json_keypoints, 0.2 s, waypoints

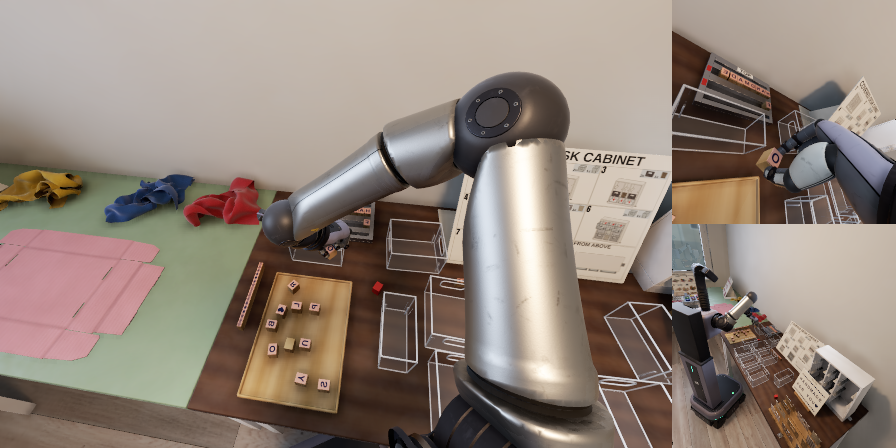R 459 -141 121, 0 -2 -100, 37 -93 2, 10, tips 13 23 104, 13 53 106, 6 38 53, -8 36 47. Base. Head -20 49. Camera 124 -28 612, 62 -22 -76, -34 -94 0
{"arm": {"points": [458.0, -137.9, 241.1, 453.0, -127.0, 120.8, 464.0, -154.4, 121.5], "thumb": [12.7, 23.3, 104.4], "index": [13.3, 53.0, 105.5], "middle": [5.7, 38.0, 52.9], "ring": [-8.2, 35.7, 47.1]}, "base": [0.0, 0.0, 0.000], "head": [-0.349, 0.856]}

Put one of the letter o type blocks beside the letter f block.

{"arm": {"points": [519.0, -200.2, 240.3, 515.7, -195.4, 120.1, 529.1, -210.2, 120.7], "thumb": [13.7, 35.2, 101.4], "index": [14.8, 41.7, 102.2], "middle": [5.7, 38.0, 52.8], "ring": [-8.2, 35.8, 47.0]}, "base": [0.0, 0.1, 0.000], "head": [-0.346, 0.855]}
